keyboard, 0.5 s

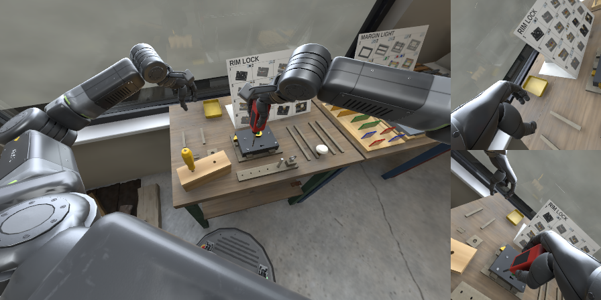R 90 341 366, -1 100 1, -31 -1 95, 36, tips 16 19 124, 21 70 125, 5 70 125, -12 70 122, -27 67 109. L -154 384 506, 0 100 0, -35 0 -94, 46, tips 15 -17 124, 23 -77 125, 6 -77 126, -10 -40 66, -22 -39 59. Base. Head 21 51. Camera 556, -2 82 58, 100 2 0

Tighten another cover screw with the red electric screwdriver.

R> d85 r6 w20 x15
